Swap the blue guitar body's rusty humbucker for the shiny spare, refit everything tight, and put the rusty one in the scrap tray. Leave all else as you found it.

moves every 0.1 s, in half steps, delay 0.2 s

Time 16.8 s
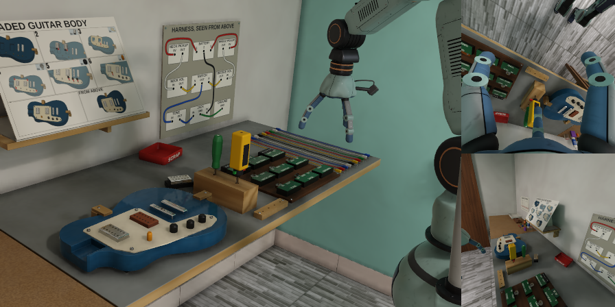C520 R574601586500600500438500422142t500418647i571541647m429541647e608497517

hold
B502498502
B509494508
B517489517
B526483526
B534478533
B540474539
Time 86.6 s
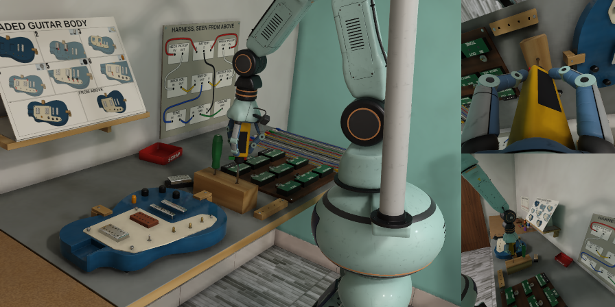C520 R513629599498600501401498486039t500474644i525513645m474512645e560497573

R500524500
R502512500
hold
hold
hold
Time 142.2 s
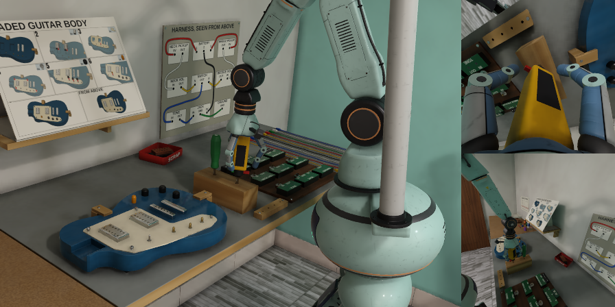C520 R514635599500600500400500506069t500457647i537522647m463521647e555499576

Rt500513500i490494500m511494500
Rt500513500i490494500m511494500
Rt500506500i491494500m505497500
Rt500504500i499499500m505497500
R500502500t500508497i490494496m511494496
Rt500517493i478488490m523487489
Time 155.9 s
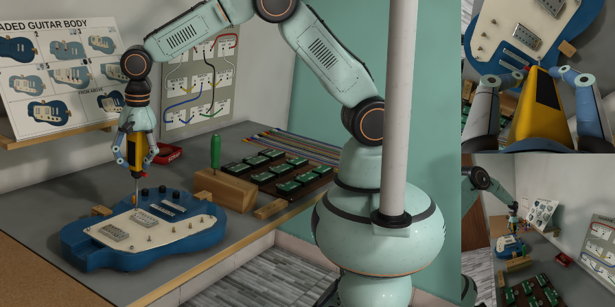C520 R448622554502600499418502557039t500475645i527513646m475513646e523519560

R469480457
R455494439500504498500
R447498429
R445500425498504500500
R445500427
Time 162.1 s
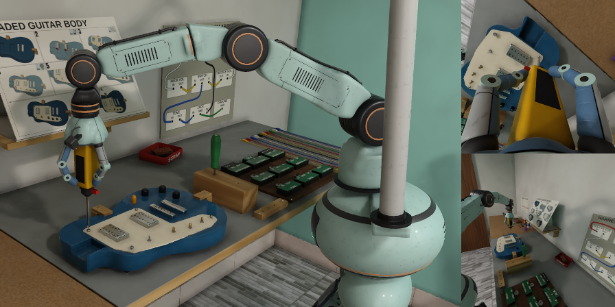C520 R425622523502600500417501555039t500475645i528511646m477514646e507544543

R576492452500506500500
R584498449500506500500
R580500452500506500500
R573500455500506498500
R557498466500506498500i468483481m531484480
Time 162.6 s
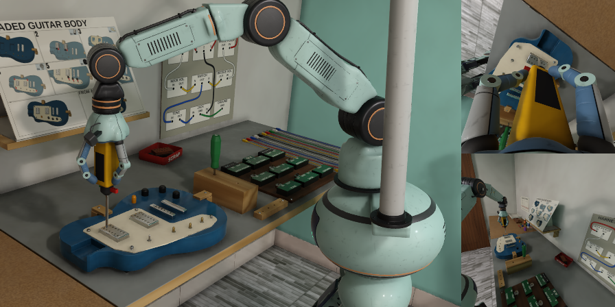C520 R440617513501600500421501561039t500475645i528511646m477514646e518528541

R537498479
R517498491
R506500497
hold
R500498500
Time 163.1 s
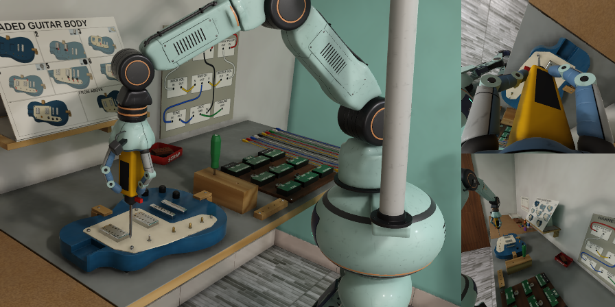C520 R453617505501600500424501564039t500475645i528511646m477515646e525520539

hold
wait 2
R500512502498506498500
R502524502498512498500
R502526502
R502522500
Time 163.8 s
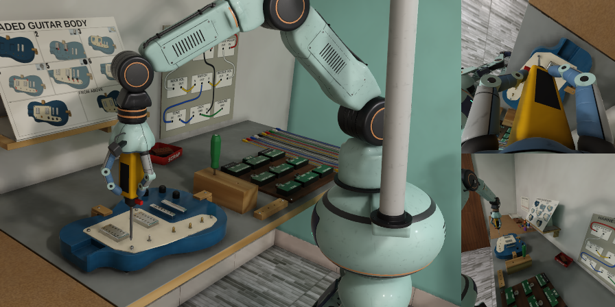C520 R453619506502600499426502567039t500475645i528511646m477515646e525521539

R502520500
R500518500
R500520500
Ri466485481m531481480
R500520498
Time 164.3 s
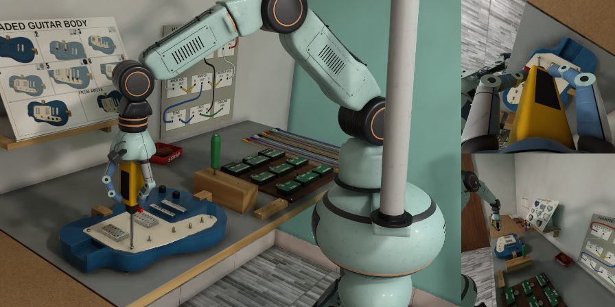C520 R453623506502600499427502568039t500475645i528511646m477515646e524522538

R500522498
hold
hold
R500522500
hold
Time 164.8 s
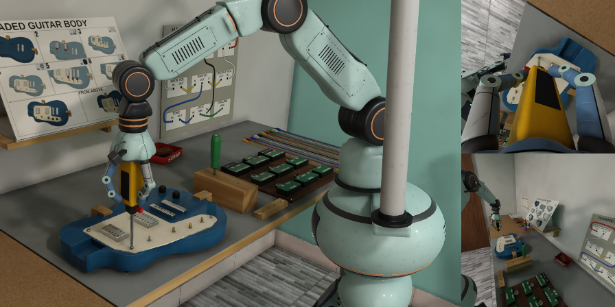C520 R453623506501600499427502568039t500475645i528511646m477514646e524522538

R500522500
hold
R500524498
hold
hold
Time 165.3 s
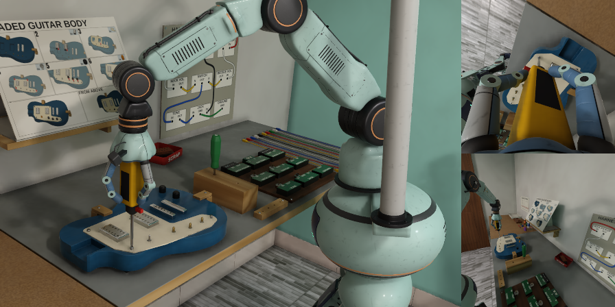C520 R453623506501600499427502568039t500475645i528511646m477514646e524522538

R500524500
hold
hold
R500524498
hold
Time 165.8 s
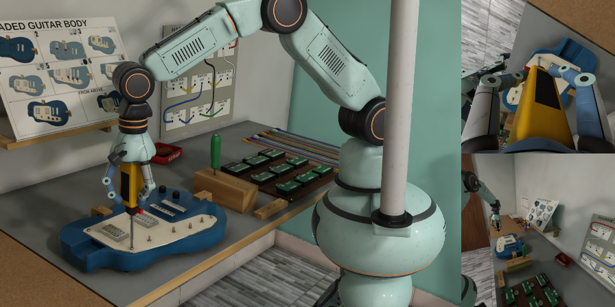C520 R453624506502600499427502568039t500475645i528511646m477514646e523522538

hold
R500524500
hold
hold
hold
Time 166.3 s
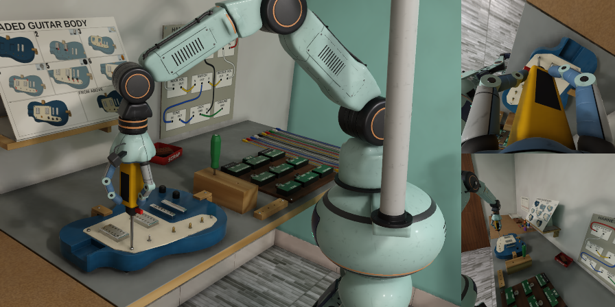C520 R453624506502600499427502568039t500475645i528511646m477514646e523523538

hold
hold
hold
hold
hold
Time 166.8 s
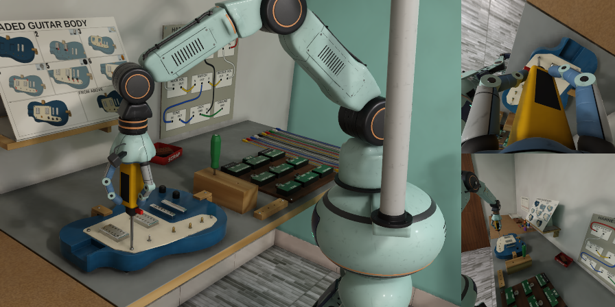C520 R453624506502600499427502568039t500475645i528511646m477514646e523523538

R498522498
hold
hold
R500512498500502500500
R500504498500500500500
R500500498500500500500
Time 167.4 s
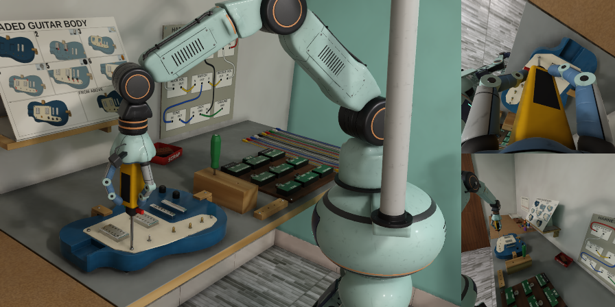C520 R454624506502600499426502567039t500475645i529510646m478515646e523523538

R500496500498500500500m529481481
R498494500498498500500
R498492500500498500500
R500490498500498500500
R500486500
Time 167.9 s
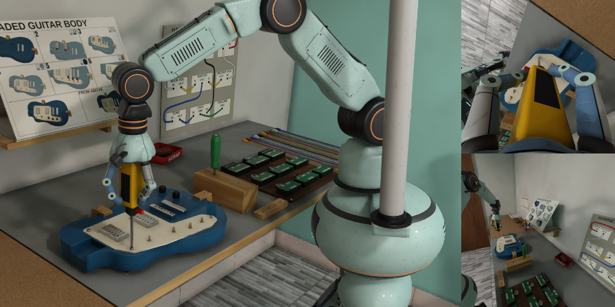C520 R453624506502600500424502564039t500475645i529510646m477515646e524522538

R502468502
R512454510500504500500t500523489i467485482m530483481
R533466532
R554484557500504500500
R569494572
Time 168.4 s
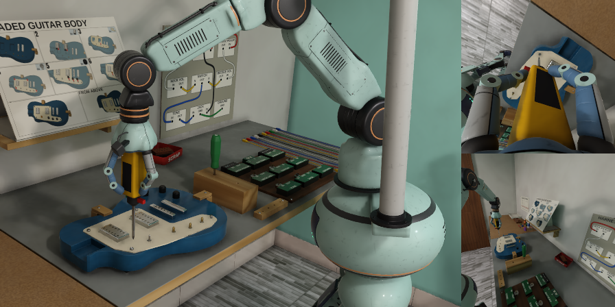C520 R455617507502600499424502565039t500475645i529511646m477515646e526520539

R575498579500502498500
R579500580500502498500
R577500579
R577498581502502500500
R577498579502504500500
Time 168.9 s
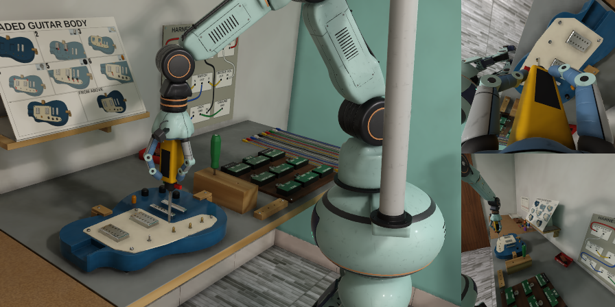C520 R474617527501600498426502567039t500475645i529511646m477515646e540506550

R572500576i468484482m530484481
R564500567
R549498552
R533498534502502498500
R516500517
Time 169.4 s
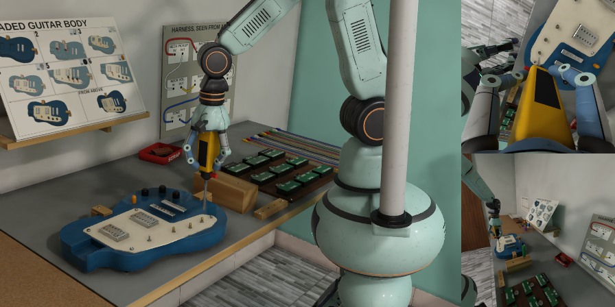C520 R494617547501600499427502568039t500475645i529511646m477515646e557497560

hold
hold
hold
hold
R500514500
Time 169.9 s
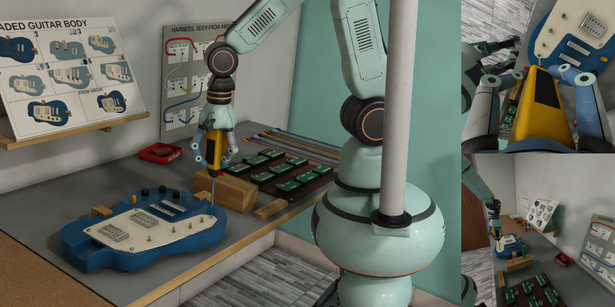C520 R497617550502600499427502569039t500475645i529511646m477515646e560496561

R500530500500502500500
R500532500
R500522500
R502518502
R502518500i469483482m531485481
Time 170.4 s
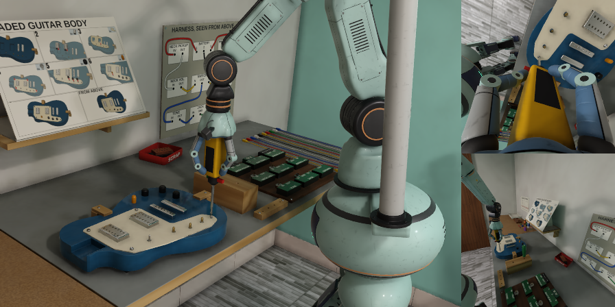C520 R497622550502600499428502569039t500475645i529511646m477515646e556497561

R500520500
Ri466487481m529481481
R500520500
hold
R500522500t500524488i466486481m530482480
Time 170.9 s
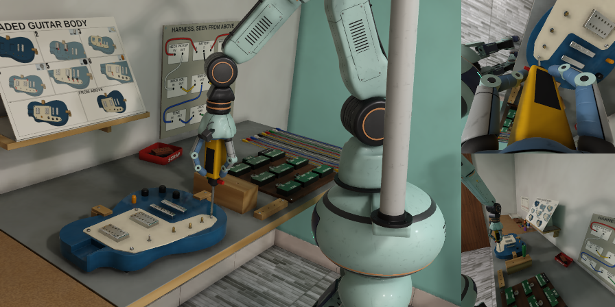C520 R497623551502600499428502569039t500475645i528511646m477514646e555498560

hold
hold
R500522500
Rt500525488i465485481m531481480
R500522500
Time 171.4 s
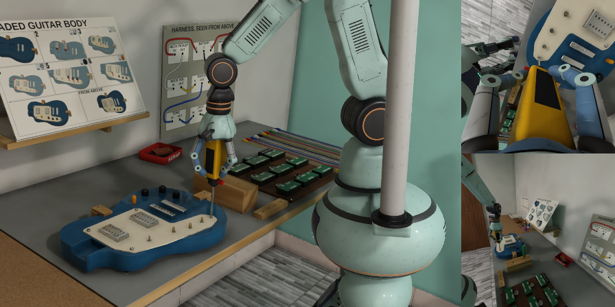C520 R497623551502600499428502569039t500475645i528511646m477514646e555498560

hold
R500524500
hold
hold
hold
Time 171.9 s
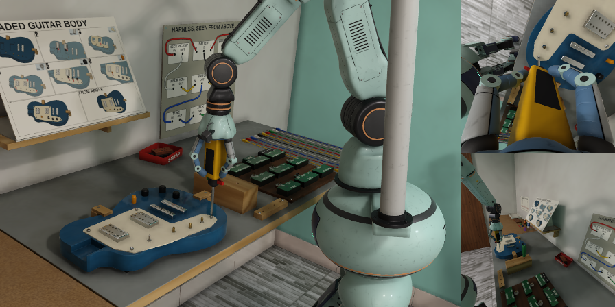C520 R497623551502600499428502569039t500475645i528511646m477514646e555498560

R500524500t500524488i466486481m530482481
hold
hold
hold
Ri465485481m531481480
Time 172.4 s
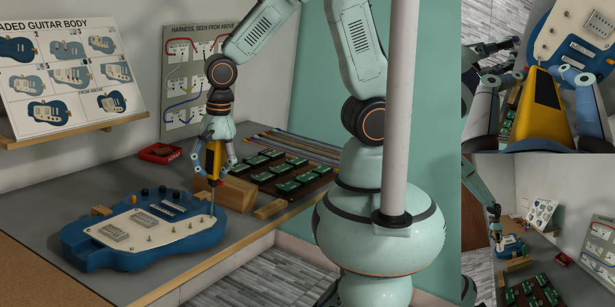C520 R497624551502600499428502569039t500475645i528511646m477514646e555498560

hold
hold
hold
hold
hold
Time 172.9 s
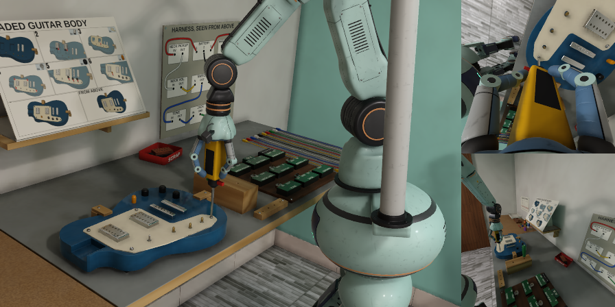C520 R497624551502600499428502569039t500475645i528511646m477514646e554498560

hold
hold
R500510498
R500504498500502500500i465487481m529481481
R500500498500500500500
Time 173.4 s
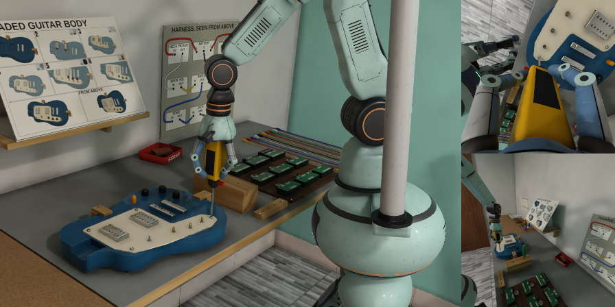C520 R497624551502600499427502568039t500475645i529510646m478515646e554498560

R500496500
R500494500500502500500
hold
R500492500500500500500
R500486500
R500468502
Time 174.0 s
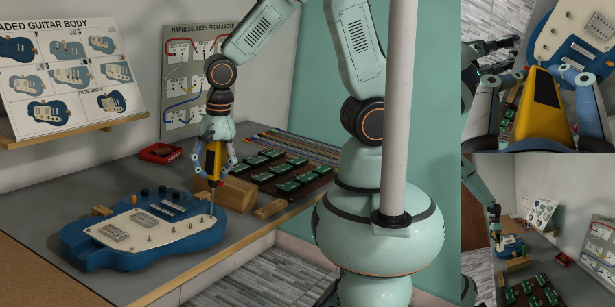C520 R497624551502600499426502567039t500475645i529510646m478515646e555498560

R503448506t500523489i466487482
R509458513500490500500i467486482m529482482
R507482517500476500500
R506494521500466500500
R507496525500462500500
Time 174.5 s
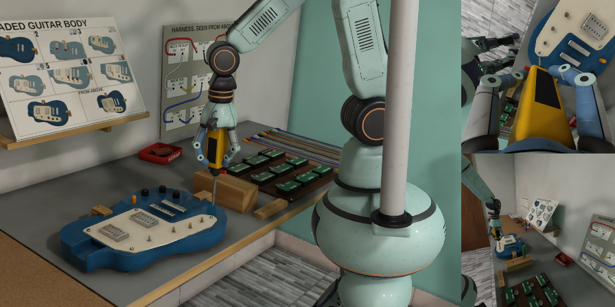C520 R498616552502600499422502563039t500475645i529511646m477514646e561496561

R509496527502462500500
R512496528502462500500
R510496529500462500500t500522489i468486483m529483482
R510496529500462500500
R510496529502462500500
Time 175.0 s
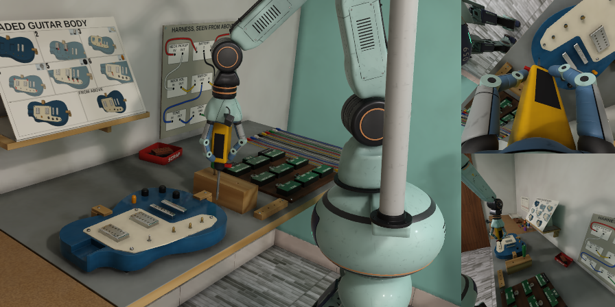C520 R500615560502600500405502531039t500475645i529511646m477514646e564495563

R509496527502462500500
R509496527500462500500
R510496529500462500500
R510496529502462500500
R510496529502462500500
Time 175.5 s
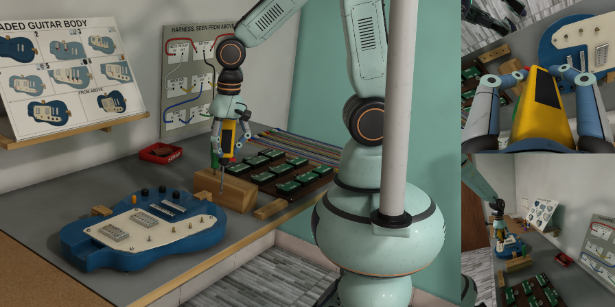C520 R502614567501600500400501495039t500475645i529511646m477515646e567494564

R509496527500462500500
R511496526500462500500i468485482
R512496528502462500500
R512496530502462500500
R515496546502464500500
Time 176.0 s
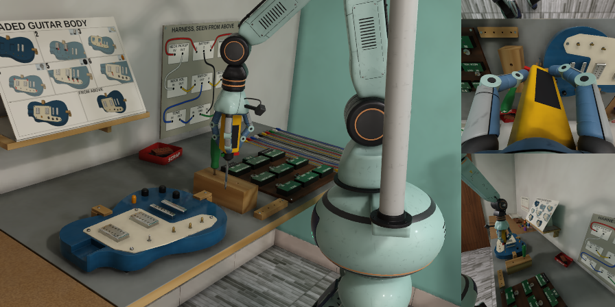C520 R505614576501600501410501456039t500475645i529511646m477515646e570493565

R520498561500468500500
R527502576500470500500
R531502584502474500500t500523489m530484482
R525502566502482500500
R517502544502488500500
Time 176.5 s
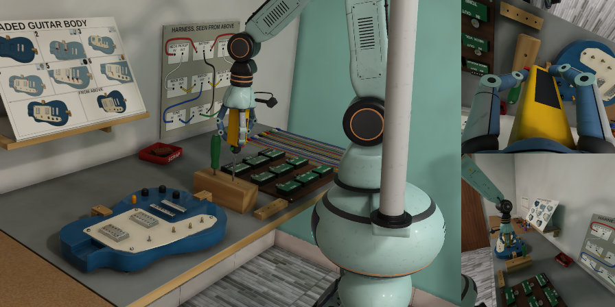C520 R511614593500600501427501432039t500475645i529511646m477515646e571493567

R509500523
hold
hold
hold
hold
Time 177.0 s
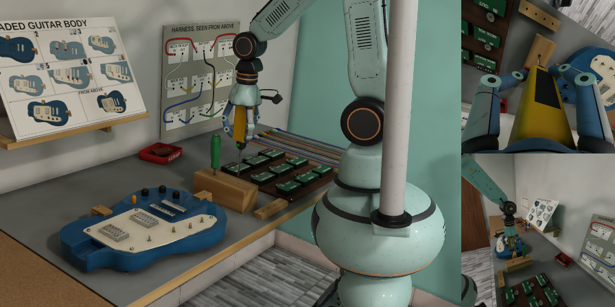C520 R514614599500600502431501428039t500475645i529511646m477515646e571493567

hold
hold
R498514500t500522489i469485483m529484482
R496530501500500498500
R496534501
R498532500
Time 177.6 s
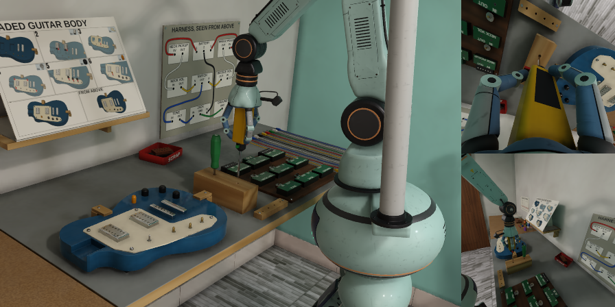C520 R513617599500600502431502428039t500475645i529511646m477515646e570494568

R502540500
R502550500i468485482
R500550500
R500542500
R500532500
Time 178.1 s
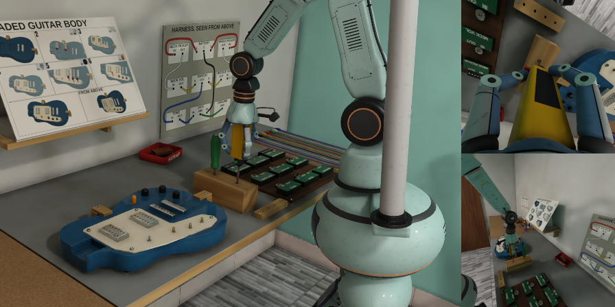C520 R513629599501600501431502428039t500475645i529511646m477515646e561496572

R500524500
R500512500
hold
R502498500
hold
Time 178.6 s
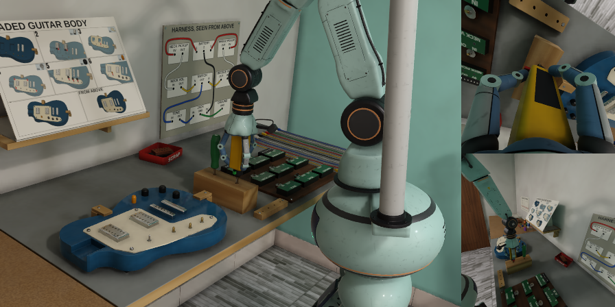C520 R513636599501600501431502428039t500475645i529511646m478515646e554499576

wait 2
R500502500t500512495i483491493m516491492
Rt500499500i499500500m501500500
Rt500498500i501501500m498501500
R500500500t500496500i503502500m497502500
Rt500489500i507506500m490505500
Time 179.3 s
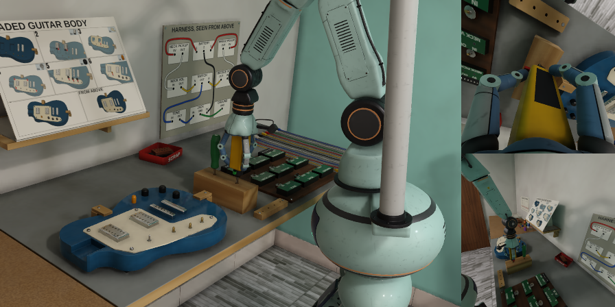C520 R513636599501600502431502428043t500473645i531511646m476516646e554499576

R500494500t500486501i510510500m487506500
R500474500500496500500i505508500m490504500
R502450500500494500500i501504500
R502428500498492500500m499500500
R500414500498492500500i499500500
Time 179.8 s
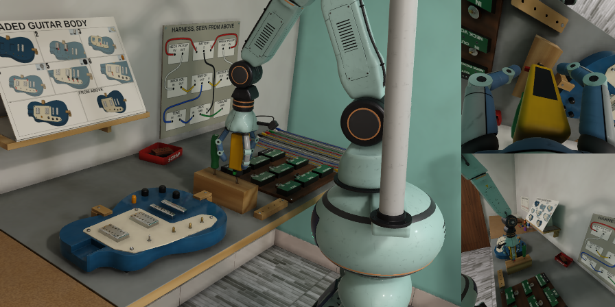C520 R513632599501600502432502427069t500459646i539521646m464522646e556498575

R500416498498492500500t500499500
R500426498498492500500
R500446500500494500500
R500466500500496498500
R500484500
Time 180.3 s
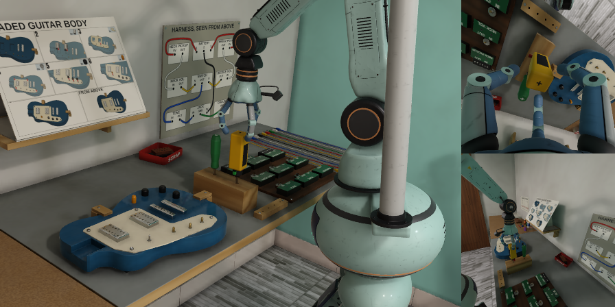C520 R513611599500600500438500422070t500457646i538521646m463522646e572493567

hold
hold
R500500500
R495500497t500506500i495498500m505497500
R473500487500504502500t500512500i489495500m510494500
R448500474500508500500t500512500i490494500m510494500
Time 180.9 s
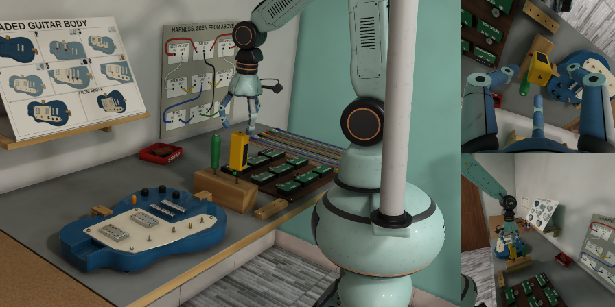C520 R513607599501600500439501421070t500457646i538521646m463522646e574492566

R425498462500512500500t500512500i490494500m510494500
R410500455500514500500t500503499i495497499m504497499
R405512451498516500500t500514495i482490493m518490493
R408528455498518502500t500503499i496498499m504497499
R421554462498524502500t500513496i484491493m516491493
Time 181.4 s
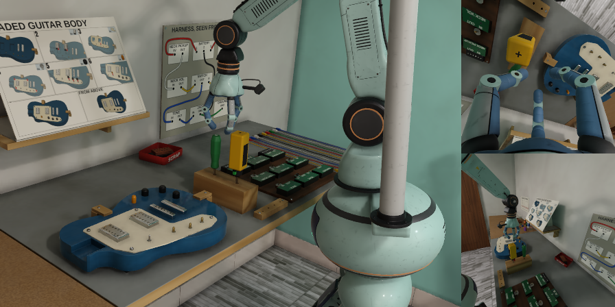C520 R498607591501600501432501426040t500473646i525514646m475514646e565495568

R437576468498530502500t500495503i505503503m495503503
R450590475498532502500t500505498i492495497m508496497
R460598481500530502500t500493503i509505504m491505504
R468596484500528502500i507504503
R473584487498524502500m491505504
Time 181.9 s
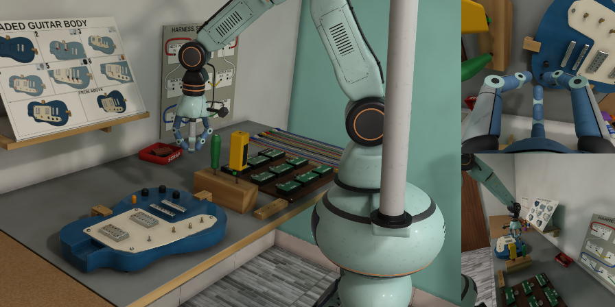C520 R478623581501600500417501444020t500480644i515508643m486508643e543504570

R480564490498518502500
R487544494500512502500
R493520497500506502500
R498506498
hold
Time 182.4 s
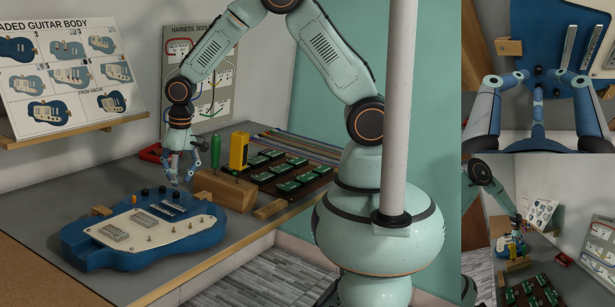C520 R471643578501600500408501462033t500475646i521512646m478513647e528515570

R500500500500500500500
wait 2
R500522502t500505500i496498500m505497500
R501542504
R501544504500502500500t500505500i496498500m505497500
R498534502t500505500i496498500m505497499
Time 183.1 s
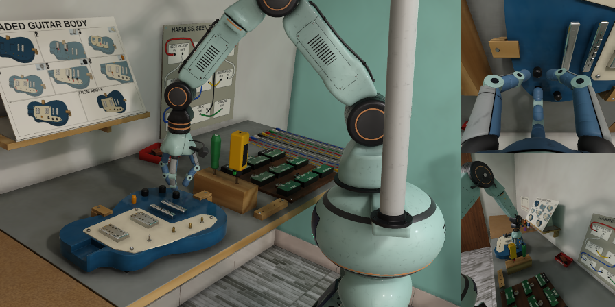C520 R471647578500600500407500463029t500478647i520511646m480511647e526516570

R500518500t500505500i496498500m505497500
R500506500t500505500i496498500m505497500
Rt500503500i496497500m502499500
Rt500504498i494496497m506496496
Rt500512494i485491491m516491490
Rt500519489i476486483m524486483
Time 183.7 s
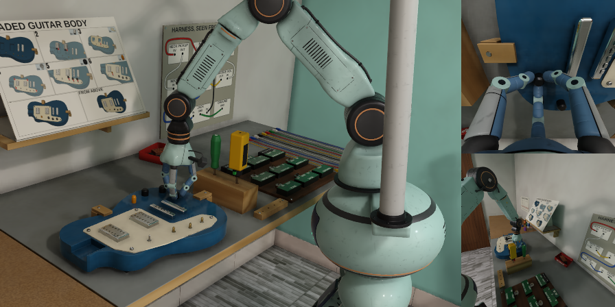C520 R471653578500600500407500463017t500484647i515509647m486508647e522520571

Rt500520488i475486482m525486482
R500496500
R500478500i476486483m524487483
R505458495
R519456470
